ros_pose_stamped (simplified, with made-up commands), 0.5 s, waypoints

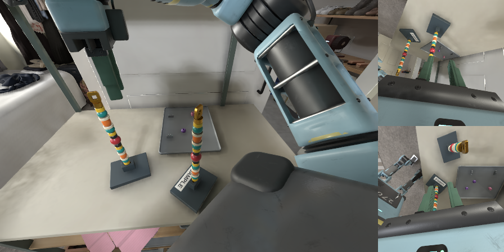R 453 -120 351, 0 0 -100, 90 -43 0, 30. L 592 107 294, -6 -67 -74, 100 -9 -1, 34. Base. Head -43 40. Camera 182 -58 463, 56 -52 -65, -68 -73 0
right_pose: {position: {x: 0.4533, y: -0.1204, z: 0.3511}, orientation: {x: 0.845, y: 0.535, z: 0.001, w: 0.000}}
right_gripper: {position: 0.0300}
left_pose: {position: {x: 0.5917, y: 0.1074, z: 0.2943}, orientation: {x: 0.688, y: 0.629, z: -0.269, w: 0.243}}
left_gripper: {position: 0.0336}
base: {forward: 0.0000, left: 0.0000, turn_left: 0.000}
head: {pan: -0.747, tilt: 0.704}

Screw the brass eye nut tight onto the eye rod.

finished: true
